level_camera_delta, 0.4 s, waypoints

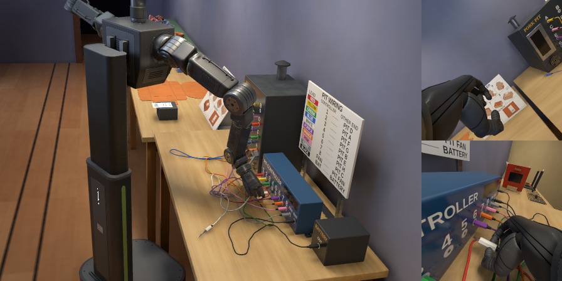R 260 957 1569, 49 87 9, 23 -3 -97, 3, tips 15 27 91, 15 47 91, 6 38 52, -9 36 47, -19 36 43. L -215 641 2287, 33 94 7, -92 34 -21, 13, tips 14 -22 90, 14 -58 92, 5 -37 62, -8 -34 55, -18 -33 50. Base. Camera 994, 2 42 91, 100 -5 0

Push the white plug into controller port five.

R508502500491501505497t501508496i501493496m500500501r500500500l500500500 L500500500500500500501t500500500i500500500m500500500r500500500l500500500 B500500500
